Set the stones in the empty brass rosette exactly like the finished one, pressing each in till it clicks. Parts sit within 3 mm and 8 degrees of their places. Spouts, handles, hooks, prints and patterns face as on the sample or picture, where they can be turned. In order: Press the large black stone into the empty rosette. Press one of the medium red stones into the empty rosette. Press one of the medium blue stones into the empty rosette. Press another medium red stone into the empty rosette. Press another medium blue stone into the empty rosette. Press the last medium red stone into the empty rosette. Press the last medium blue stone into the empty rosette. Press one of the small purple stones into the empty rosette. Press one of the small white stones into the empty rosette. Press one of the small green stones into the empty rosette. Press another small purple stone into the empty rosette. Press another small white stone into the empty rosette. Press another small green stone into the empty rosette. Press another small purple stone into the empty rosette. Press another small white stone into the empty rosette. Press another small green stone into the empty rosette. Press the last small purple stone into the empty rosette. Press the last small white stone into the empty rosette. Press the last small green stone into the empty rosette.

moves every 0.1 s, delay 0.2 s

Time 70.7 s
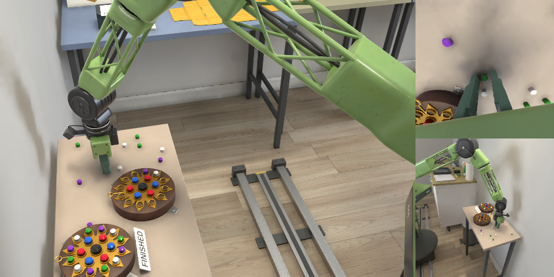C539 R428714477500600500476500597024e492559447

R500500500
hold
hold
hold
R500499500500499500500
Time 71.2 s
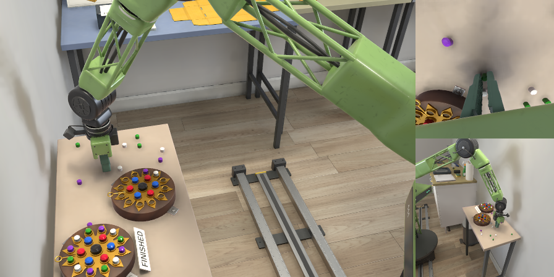C539 R428714477500600500476500597011e492559447

R500493500500497500500
R501486499500495500500
R507477497500493500500
R515472493500491500500
R528473487499491500500
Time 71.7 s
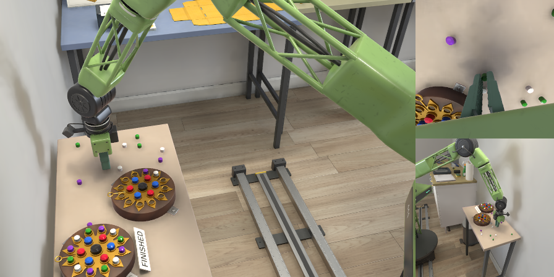C539 R428711477500600500472500596011e493557447

R540481481499491500500
R546489479500491500500
R548493478500491499500
R548497478500491499500
R547499478500491499500
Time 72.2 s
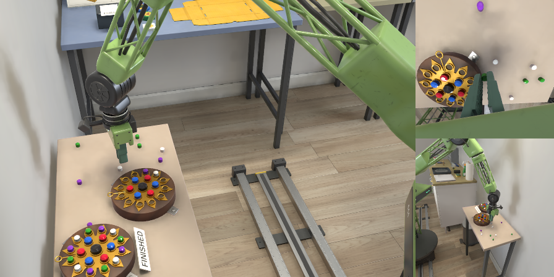C539 R445700470499600500457499590011e503540442

R540501481500490499500
R531503485499491499500
R520505491499492500500
R511505495500494500500
R504504498
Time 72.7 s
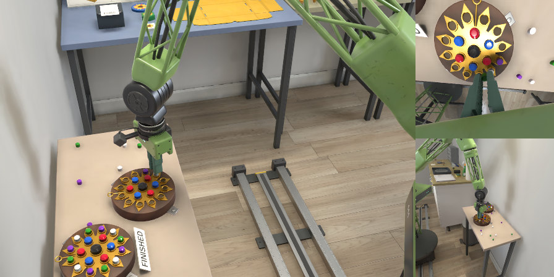C539 R467699459500600500442500581011e510531439

R501502500500499500500
hold
hold
R499504499
R500508500
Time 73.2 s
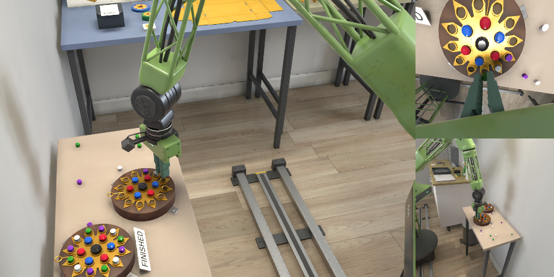C539 R470701458500600500437500578011e510531439

R500510500
R500509500
R500507500
R500506500
R500506500
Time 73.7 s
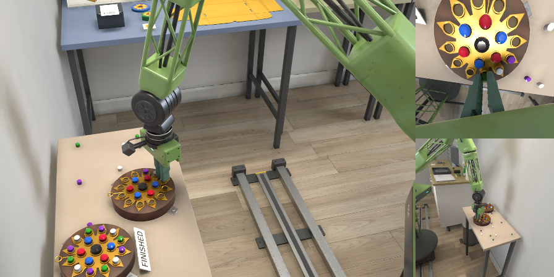C539 R470704458500600500437500578011e508533440

R500507500
hold
hold
R500504500
R500502500500500499510
R500501500500500500505
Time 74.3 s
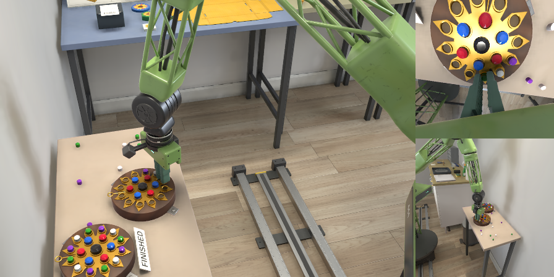C539 R470706458500600500437500578011e507535441

R499501500500500500500
R500501500
R500499500
R500494500
R500488501500500500508
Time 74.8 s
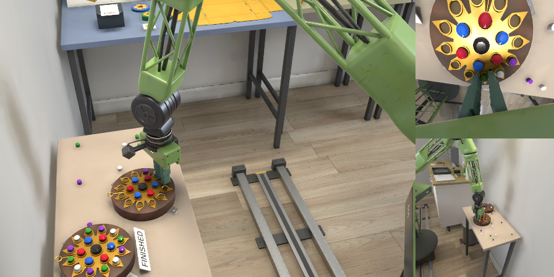C539 R470706458500600500437500578016e507535441

R499480506500504500500
R498476513500508500500
R495488527500510500500
R493505538500512500500
R492518543500514500500
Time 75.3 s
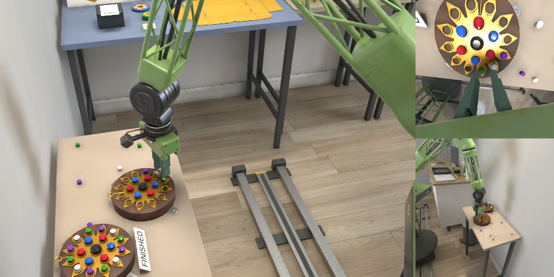C539 R469699461500600500442500581024e512530440

R493520541500514500500
R494519535500513500500
R496517527500513500500
R497511516501512501500
R498507509501509501500
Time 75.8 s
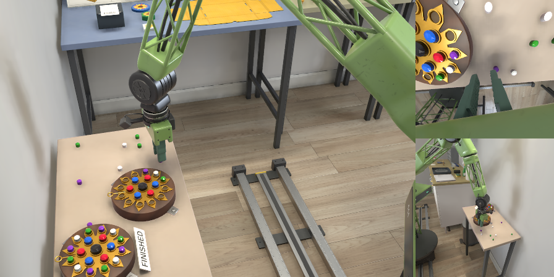C539 R466706481501600499463501593024e510539454

R499503504500505500500
hold
hold
hold
R501508500
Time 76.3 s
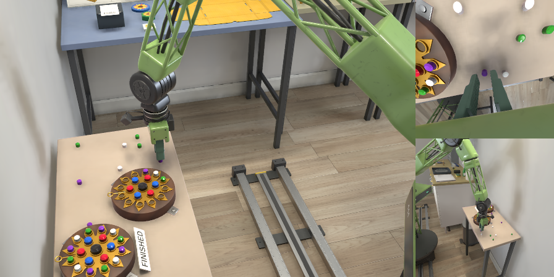C539 R465709486500600500476501597024e510543458

R501514499
R500513500
R500506500
R500502500
hold
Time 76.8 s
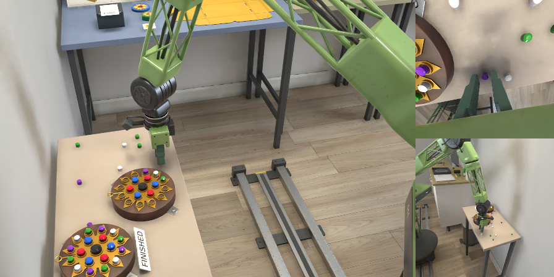C539 R465713486500600500476501597024e508546459

R500500500500500500476
hold
hold
hold
hold
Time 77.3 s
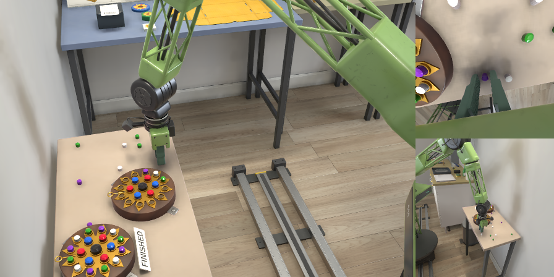C539 R465714486500600500476500597017e508546460

hold
R500499500
R500493500
R500485499500501500500
R501476493500502500500
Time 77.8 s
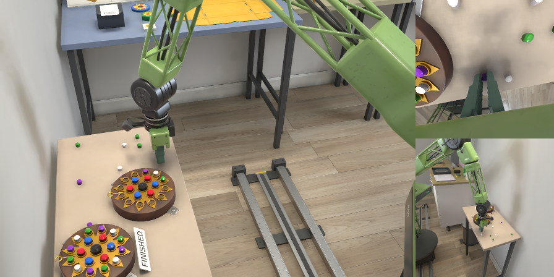C539 R465714486500600500476500597011e508546460

R503471483500502500500
R506473468500502500500
R508480455500502500500
R510489447500502499500
R510495447500502499500
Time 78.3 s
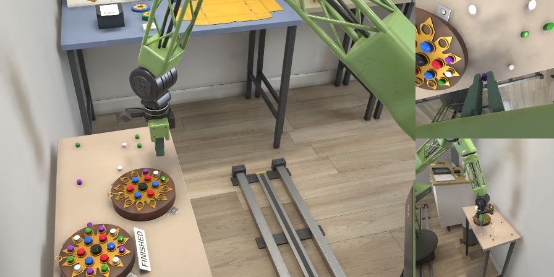C539 R466703481500600500478500598011e512536452

R509500454500503500500
R507503464
R504505478499502500500
R502505488
R501504496
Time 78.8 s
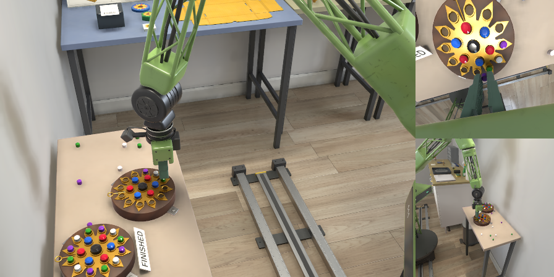C539 R471699454500600501483499599011e510529436

R500501499
hold
hold
R500504500
R500509500
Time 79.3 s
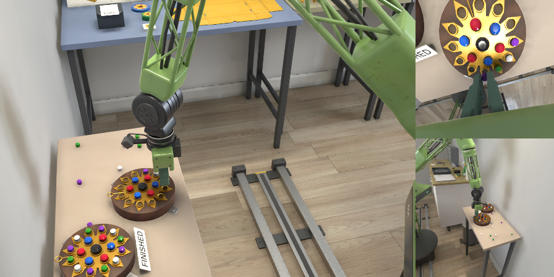C539 R471701451500600500484500599011e509529435

R499511500
R500509500
R500506500
R500505500
R500506500
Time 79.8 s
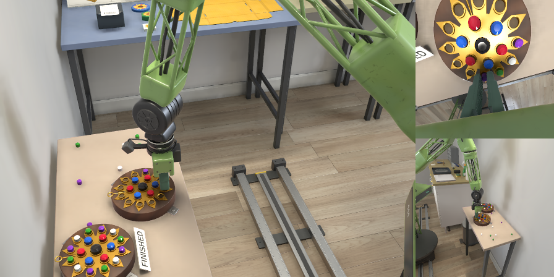C539 R471705451500600500484500599011e507532436

R500507500
R499507500
hold
hold
R499505500
R499502500500500500510
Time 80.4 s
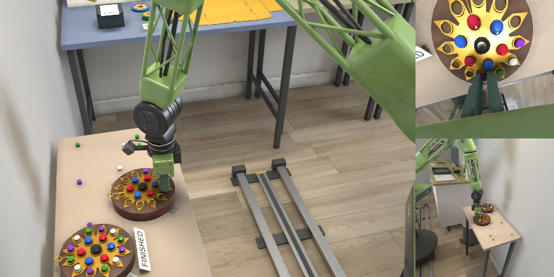C539 R471706451500600500484500599011e506533436

R499501500500500500505
hold
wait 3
R500501500
hold
R500499500
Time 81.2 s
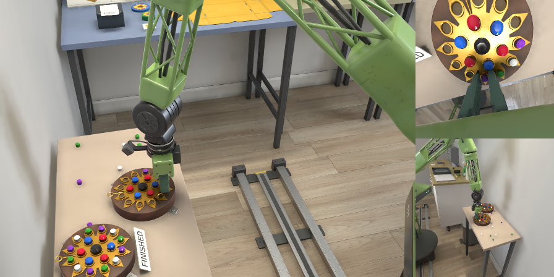C539 R471706451500600500484500599016e506533436

R500493500
R499487501500501500508
R492481506500504500500
R483480513500507500500
R472487522500510500500
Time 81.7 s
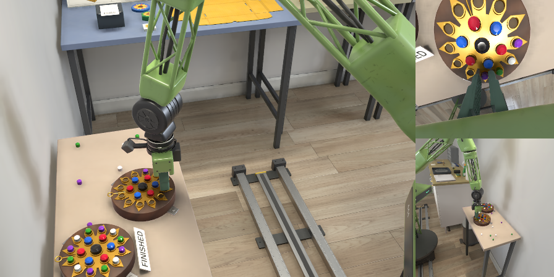C539 R471704451500600500484500599016e508531435

R463495529500512500500
R459502531500513500500
R459504531500514500500
R459509531500514500500
R462515530500513501500
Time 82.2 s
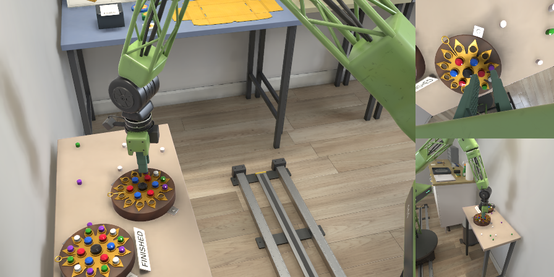C539 R456698463500600500503500600024e507534439

R471520523501513501500
R481522515501513501500
R490519507500511500500
R496513503500509500500
R499505500
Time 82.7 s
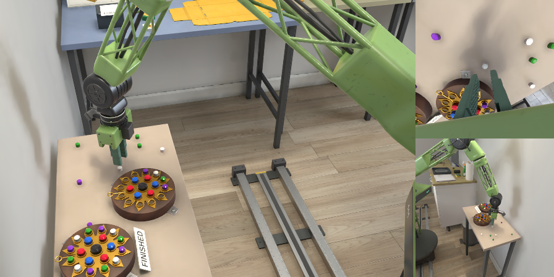C539 R439706476500600500528500596024e499548447

hold
hold
hold
R500508500
R500514500
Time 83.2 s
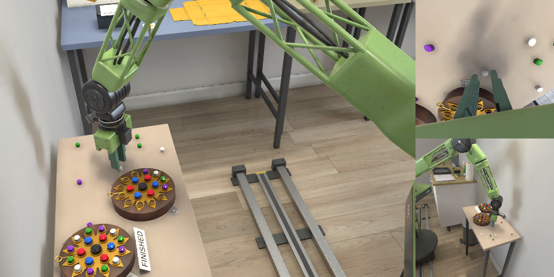C539 R438709477500600500536500593024e497551448

R500513501
R500507500
hold
R500501500
R500500500500500500476
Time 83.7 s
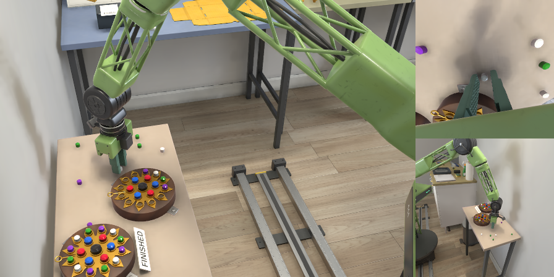C539 R438714477500600500536500593024e496554449

R500500500
hold
hold
hold
hold
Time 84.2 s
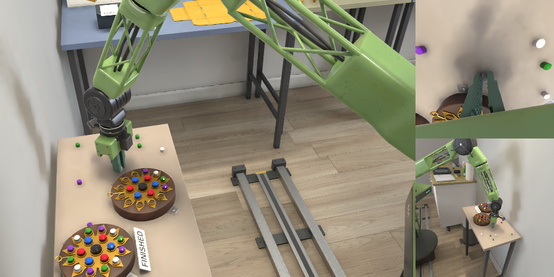C539 R438714477500600500536500593012e496555449

R500499500
R500493500
R501485499
R506476494
R512471488
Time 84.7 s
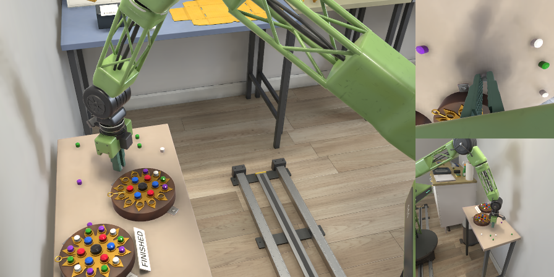C539 R438712477500600500536500593011e496554449

R522471477
R531477468
R536485462
R537490461
R538495461
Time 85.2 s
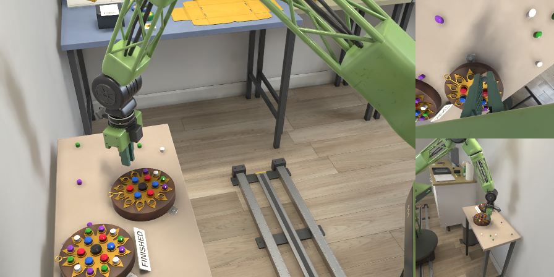C539 R448699466500600500536500593011e504539441

R537498462
R531503468
R523508475
R514510486
R506509494
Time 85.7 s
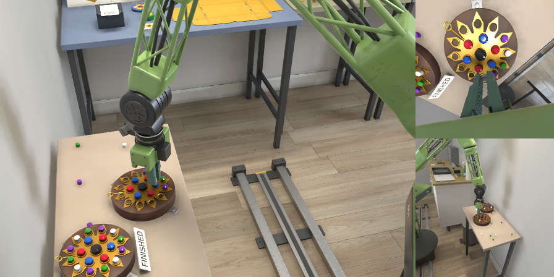C539 R467698446500600500536500593011e509528431

R502506498
hold
hold
hold
R499504500
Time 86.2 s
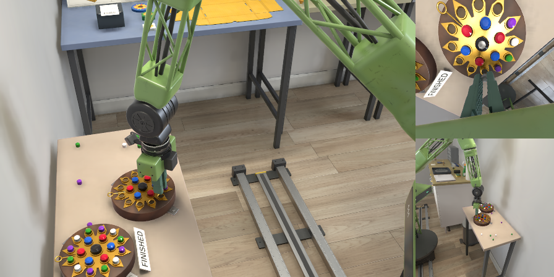C539 R469701444500600500536500593011e507529430

R500508500
R500510500
R500509500
R500507500
R500506500
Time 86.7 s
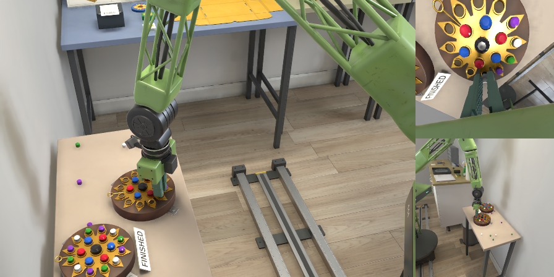C539 R469704444500600500536500593011e506531430

R500506500
R500507500
hold
R500507500
hold
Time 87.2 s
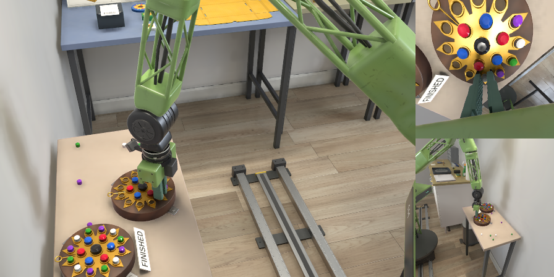C539 R469706444500600500536500593011e504533431

hold
R500504500
R500502500500500500510
R500501500500500500505
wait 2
R500499500
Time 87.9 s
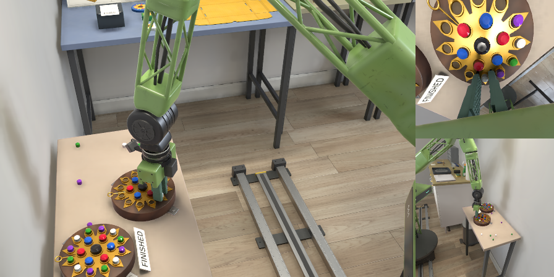C539 R469706444500600500536500593020e504533431

R500493500500501500500
R499485502500502500508
R496478510500503500500
R493476521500503500500
R487485537500503500500
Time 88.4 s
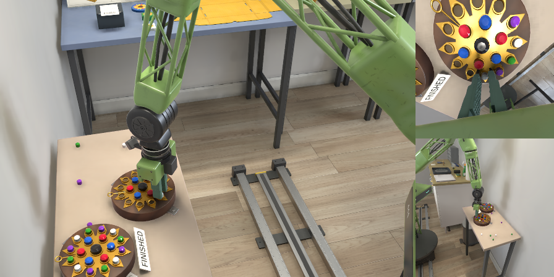C539 R469703444500600500537500593019e506531430

R483496548500503500500
R481506553500503500500
R481509553500504500500
R481512552501504500500
R480513552501503500500
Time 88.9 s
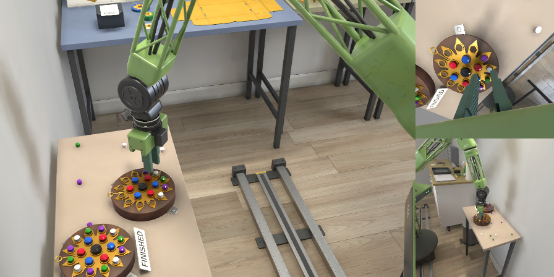C539 R462697464500600499542500591024e510531441

R481514552500503501500
R482514551500503501500
R484514543501503500500
R487513532501503500500
R492511520501503501500
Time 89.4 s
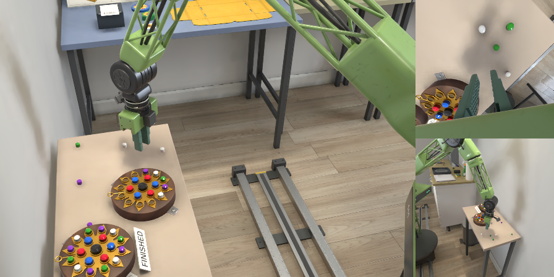C539 R452704492500600499548501588024e508545458

R496508511500502501500
R498504504
R500502501
hold
hold
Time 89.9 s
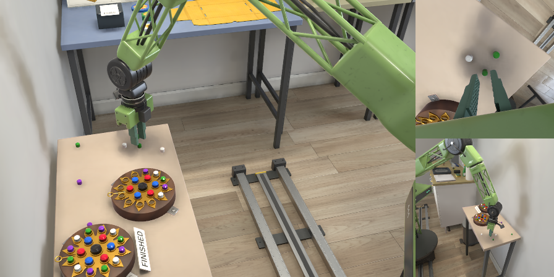C539 R448709502500600499551501586024e506553465

hold
hold
R500507500
R500514500
R500513500
R500506500
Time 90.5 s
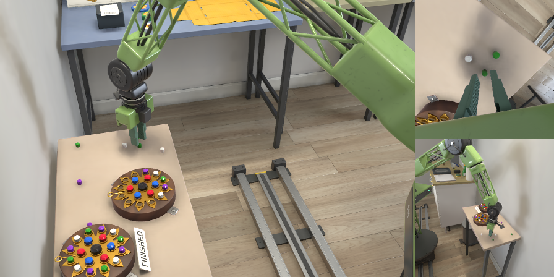C539 R448710502500600500551500586024e505553465

R500502500
hold
hold
R500499500500500500476
hold
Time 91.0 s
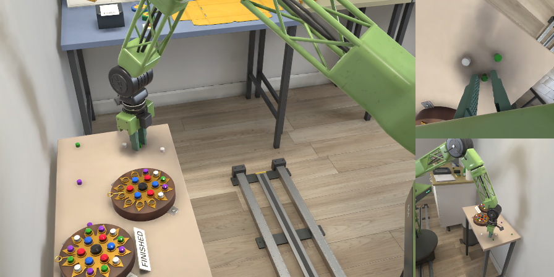C539 R448714502500600500551500586024e504556466

hold
hold
hold
hold
R500497500500501500500
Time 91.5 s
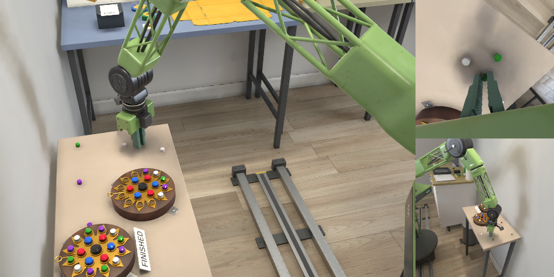C539 R448714502500600500551500586011e504556466

R500491500500503500500
R501483495500504500500
R504478485500505500500
R507477473500505500500
R510481462500505499500
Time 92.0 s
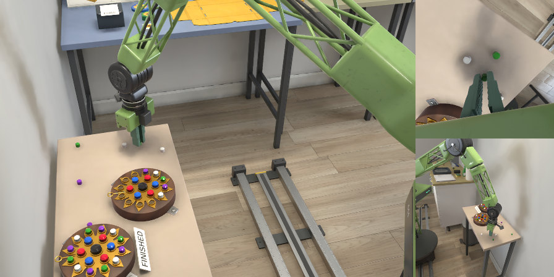C539 R448710501500600500554500584011e505553464

R511486455500506499500
R511489452500506500500
R512491451500506500500
R513492451499505500500
R513494452499505499500
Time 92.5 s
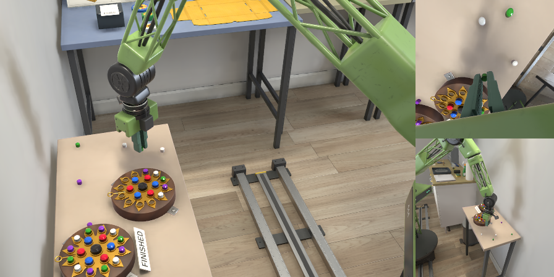C539 R453701481500600500563500578011e508540451

R512493452500506499500
R512495451500506500500
R512496452500505500500
R511501457499505500500
R508506464499506500500
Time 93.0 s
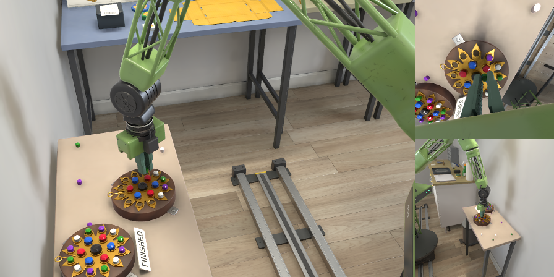C539 R460697455500600501571500571011e508531434

R506508476500505500500
R504508488500504500500
R501507496500503500500
hold
hold
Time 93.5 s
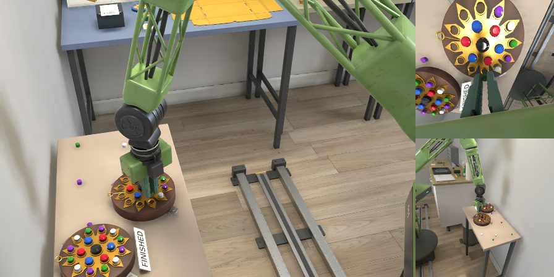C539 R464700439500600500577500564011e505529425

hold
hold
R500504500
R500508500
R500510500
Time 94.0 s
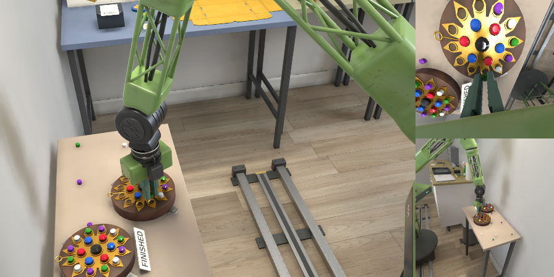C539 R464701439500600500578500563011e505530425

R500509500
R500507500
R500506500
R500506500
R500507500
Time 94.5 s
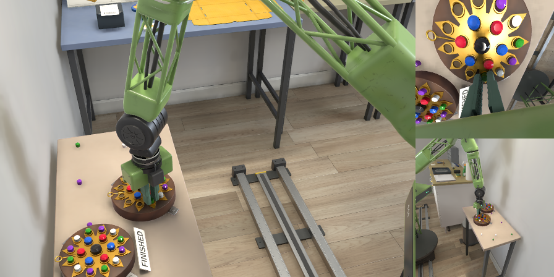C539 R464705439500600500578500563011e502533426

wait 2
R500504500
R500502500499500500510
R500501500500500500505
R500499500500500500500
R499493500
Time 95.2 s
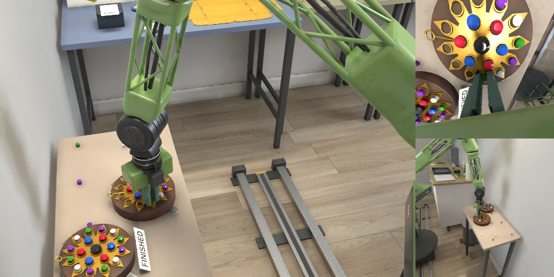C539 R464706439500600500578500563015e502534426

R498486500500500500507
R489480496
R476481492
R462489487
R452498484
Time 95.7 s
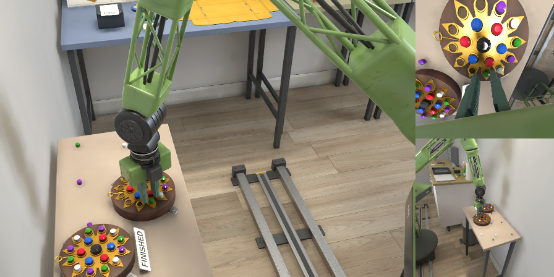C539 R462701438500600500578500563023e504531424

R447505482
R449508483
R456509485
R466510488
R479509492
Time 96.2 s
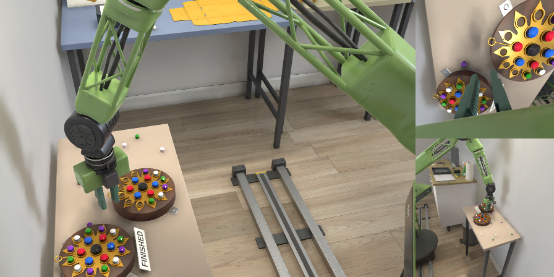C539 R438700430500600500578500563023e496538416

R489507497
R496504499
hold
R500500500
hold
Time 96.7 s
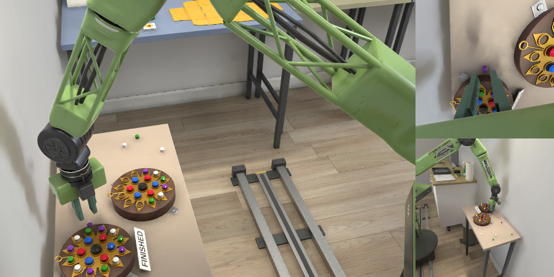C539 R427704426500600500578500563023e490544413

R500501500
R500505500
R500511500
R500517500
R500519500
